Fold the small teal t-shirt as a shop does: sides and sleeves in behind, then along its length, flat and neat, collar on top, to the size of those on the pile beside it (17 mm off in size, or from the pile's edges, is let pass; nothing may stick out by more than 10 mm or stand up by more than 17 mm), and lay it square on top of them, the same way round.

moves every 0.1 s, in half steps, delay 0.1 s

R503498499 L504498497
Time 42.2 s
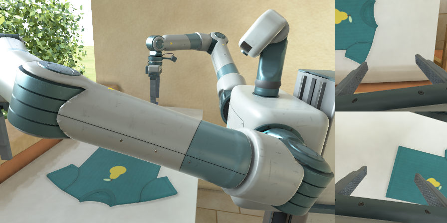C519 R487577514500600500493500400128e563508552 L401579393500600500493500400128e459525331

R504494497 L504494497
R504482497e494482499 L502482496e499488506
R502464496e494464499 L501466498e499470506
R501446498e495446497 L501446498e499452506
R501434498e495438497 L504434497e500444509
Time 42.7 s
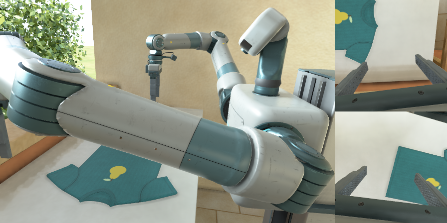C519 R487575514500600500493500400128e563506552 L401577393500600500493500400128e459523331

R503432499e496438495 L504432497e500442509
R504436497e496440498 L504436497e499446506
R502436496e496440498 L503438499e499446506
R502440496e494442499 L501442498e499446506
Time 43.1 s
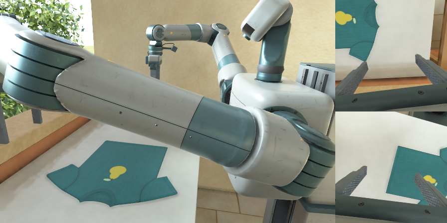C519 R487565514500600500493500400128e563497551 L401567393500600500493500400128e459513331

R501440498e494442499 L502442496e499446506
R503444499e494444499 L502444496e497448505
R503446499e496444500 L504446497e498448504
R504454497e495448502 L504454497e496452503
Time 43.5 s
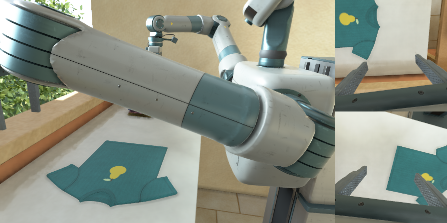C519 R487555514500600500493500400128e563488551 L401558393500600500493500400128e459504331

R502470496e493462501 L504470497e496468503
hold
hold
hold
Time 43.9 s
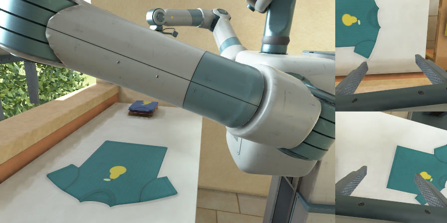C519 R487550514500600500493500400128e563481552 L402552393500600500493500400128e459498331

hold
hold
B500498499
B500490497
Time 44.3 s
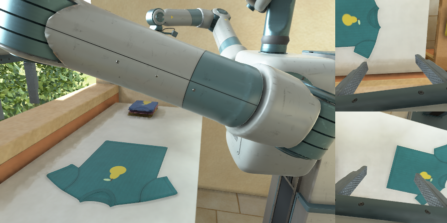C519 R487550514500600500493500400128e563481552 L401552393500600500493500400128e459498331

B500477493
B500462488
B499451484
B499444482
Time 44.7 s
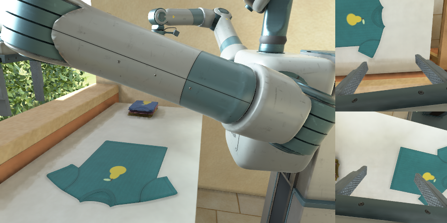C519 R489549522500600501491501400128e567481561 L402552403500600501491501400128e458498342

B499443482
B499448483
R502494492 B499457486
B500468489
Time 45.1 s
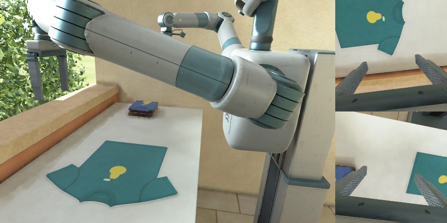C519 R499550553500600499486499401128e578481584 L405552438500600499486499401128e458498371

B500483494
hold
hold
hold
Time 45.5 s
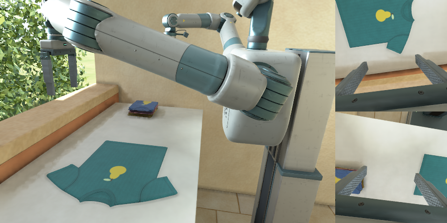C519 R502550563500600499484499401128e582480592 L407552450500600499484499401128e458498381

hold
hold
hold
hold
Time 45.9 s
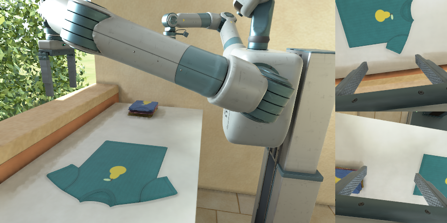C519 R502550562500600500484500401128e582481592 L407552449500600500484500401128e458498382

hold
hold
hold
hold
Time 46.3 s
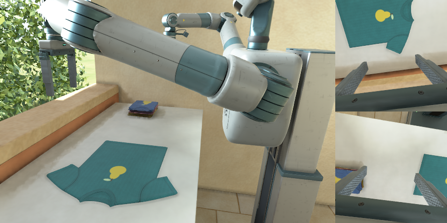C519 R502550562500600500484500401128e582481592 L406552449500600500484500401128e458498382

L503498499
hold
R503498499500502500500
R503502504499506502500
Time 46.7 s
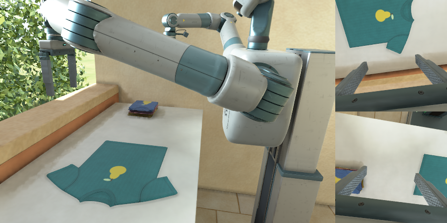C519 R502550562500600500484500401128e582481593 L407552449500600500484500401128e458498382

R504506509499510502500
R507510517496516503500
R507514522495520504500
R509520527494526503500e521534516
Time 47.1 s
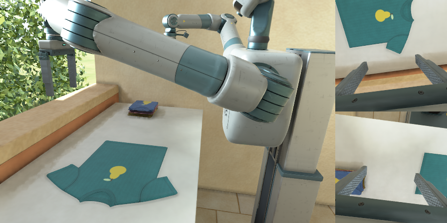C519 R503551563499600499479499402128e583483594 L406552449500600500484500401128e458498382

R507526531493530505500e523538516
R508532533491534504500e524546519
R508538533489538503500e525556522
R507546535487540502500e524566524
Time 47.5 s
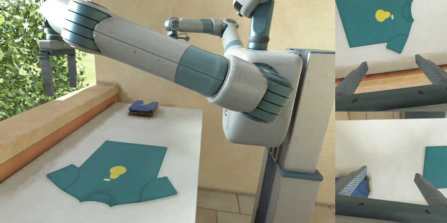C519 R504555568496600495464494407128e588490597 L406552449500600500484500401128e458498382

R506554532486542502500e521574524
R501562528483544502500
R498570521484546501500
R493578514482546500500e504598522
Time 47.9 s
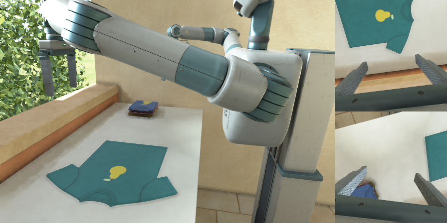C519 R504563574493599488444486419128e592502601 L406552449500600500484500401128e458498382

R486584506481546497500e492602520
R478590495479544496500e485610519
R471594483479544493500e473614517
R463596472480542492500
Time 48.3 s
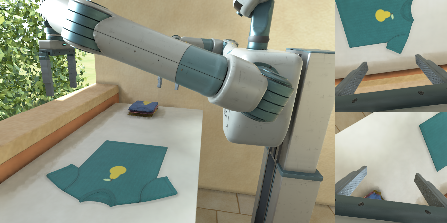C519 R502577576489597479425478438128e593518604 L407552449500600500484500401128e458498382

R455596456480540490500e445626510
R445594445481536488500e430618504
R437590431482534486500e418612498
R432582419484532487500e405598491
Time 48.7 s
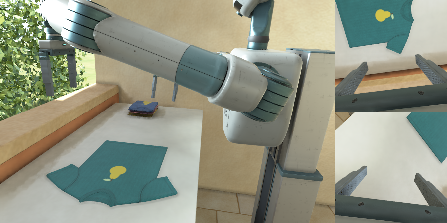C519 R495593571489595470411477460128e586536606 L406552449500600500484500401128e458498382

R428574408485528485500e399590486
R426566403486526484500e395576481
R427556399489524483500e384562476
R427548394494522481500e375546471
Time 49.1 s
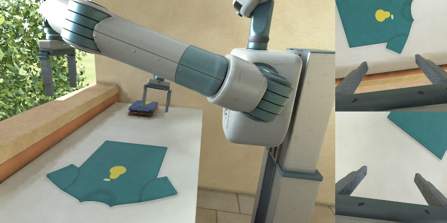C519 R483606558491592463404482477128e571551604 L406552449500600500484500401128e458498382

R427540394499520481500e375536467
R429532393502516483500e371520462
R432526397506516485500e375512458
R436520401509514487500e376494456
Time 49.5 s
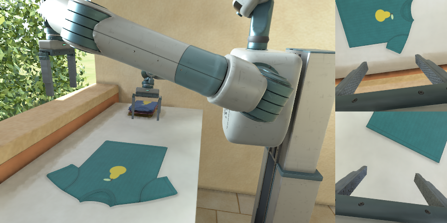C519 R470614541497592461401493489128e551557599 L406552449500600500484500401128e458498382

R441516410514514487500e379488451
R444510417515512488500e385474452
R447506425518512491500e390470447
R450502436521512495500e397462446
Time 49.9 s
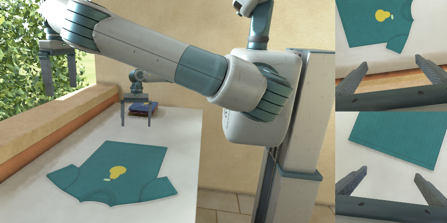C519 R460617526503594467400501497128e532556592 L406552449500600500484500401128e458497382

R454498445522512496500e406458447
R457496453522512498500e416452449
R460494459523512499500e421452448
R463492467522512500500e429452450
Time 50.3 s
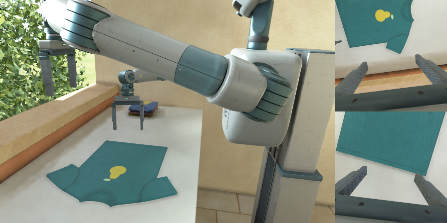C519 R452618516504597477400505504128e516549584 L406552449500600500484500401128e458497382

R466488474521512502500e437454452
R469488482521510504500e446452456
R473486486518508505500e455458461
R476488490516508504500e460460464
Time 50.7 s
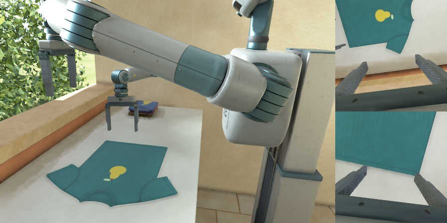C519 R446617512503599489401504511128e506541577 L406552449500600500484500401128e458497382

R481488493514506503500e470470471
R485490494512506504500e476476476
R488492496510504503500e480484478
Re487486486
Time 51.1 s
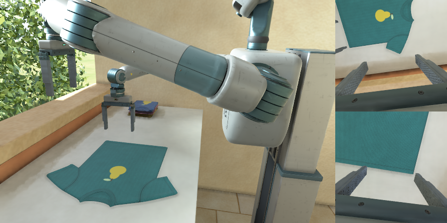C519 R442615511501600497401501515128e501535573 L406552449500600500484500401128e458498382

hold
hold
hold
hold
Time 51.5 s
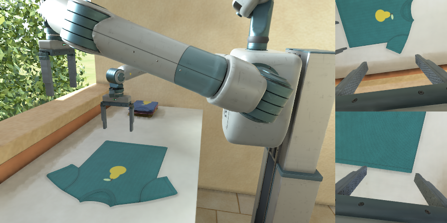C519 R441615511500600500401500516128e500533571 L406552449500600500484500401128e458498382

hold
R502496496
R502494496
R505494496
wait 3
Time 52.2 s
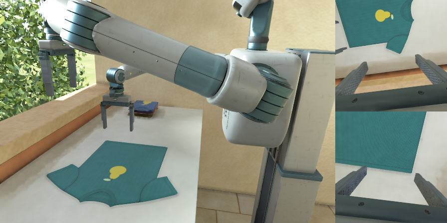C519 R441614510500600500401500516128e500533571 L406552449500600500484500401128e458498382

R501498498
hold
R501498498500500500460 L505502496500504500460
R501498498500500500460 L507512490500510500460
R503498499500500500460 L511524483500518500460
R503498499500500500460 L513534480500524500460
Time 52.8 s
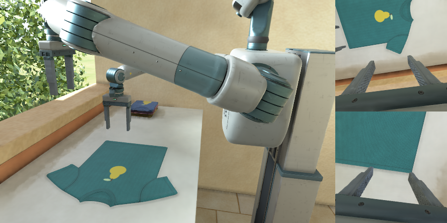C519 R441614510500600500401500516086e500533571 L407553448500600500481500402076e458498381

R503498499500500500460 L515540476500530500466
R501498498500500500486 L516544474500534500500
L519548472500536500500
L520552470500538500500
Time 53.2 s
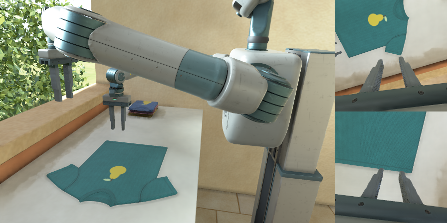C519 R441614510500600500401500516042e500533571 L409560445500600500465500406042e457501376

L521554468502540501500e494534456
L522558466501544498500e495536457
L522560466501546498500e497534458
L522564466500546500500
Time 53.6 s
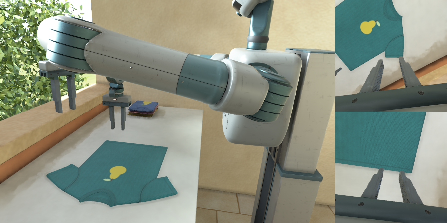C519 R441614510500600500401500516042e500533571 L412569440500600500444500417042e456506368

R503498499 L523566465500548500500
L523566465500548500500
L524566463500550500500
L524566463500548500500
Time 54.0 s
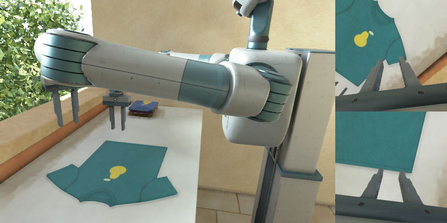C519 R441614510500600500401500516042e500533571 L415580434500600500424500435042e456512360

L524566463500548500500
L524564463500548500500
L523564465501548498500e506538463
L523562465501548498500e506536467
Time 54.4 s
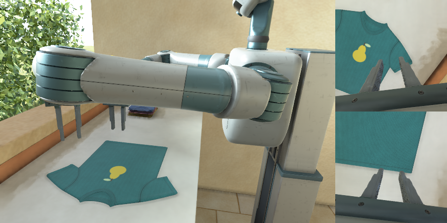C519 R441614510500600500401500516042e500533571 L418591428500600500409500458042e456519353

L522562466500546500500e506532471
L521560468500544500500
L520556470500542500500
L520554470500540500500
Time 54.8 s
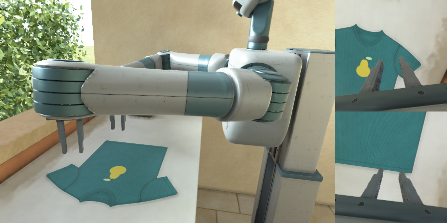C519 R441614510500600500401500516042e500533571 L422601423500600500401500483042e458524347

L519550472500538500500
L518546473500534500500
L516542477500532500500
L515538481500528500500
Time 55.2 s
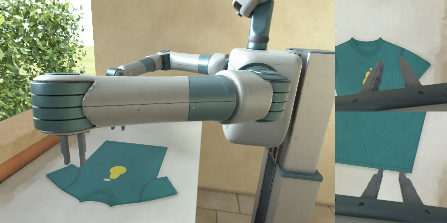C519 R441614510500600500401500516042e500533571 L424609419500600500400500504042e459529342

L513530484500522500500
L508518489500514500500
hold
hold
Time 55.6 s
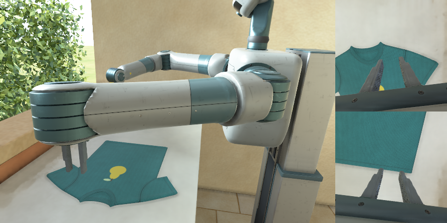C519 R441614510500600500401500516042e500533571 L426614416500600500401500516042e460533340

hold
hold
L502498501
hold
L504496502
L504496500
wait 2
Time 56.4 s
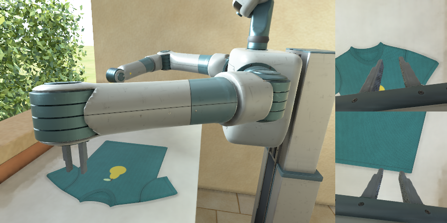C519 R441614510500600500401500516042e500533571 L426614416500600500401500517042e460533339

hold
R502510501 L501510498
R500522500 L501522498
R500536500 L501536498
R500544500 L500544500
